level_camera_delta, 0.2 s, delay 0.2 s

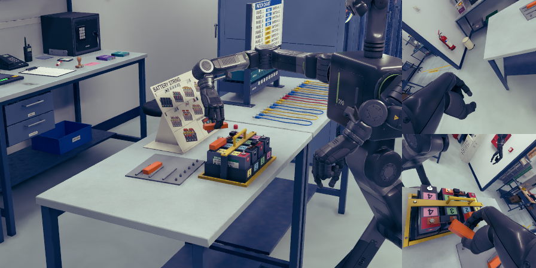R 59 641 2064, -1 100 0, 37 0 -93, 20, tips 15 29 124, 23 64 125, 7 64 125, -10 43 55, -22 42 51. L 337 591 1376, 0 100 0, 99 0 16, 6, tips 16 -32 124, 16 -62 126, 6 -43 74, -10 -40 66, -22 -39 59. Base. Camera 792, 0 31 95, 100 0 0

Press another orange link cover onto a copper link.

R553494507501439499485t502522493i499490497m499488495r500500500l500500500 L500500500500500500501t500500500i500500500m500500500r500500500l500500499 B500500500
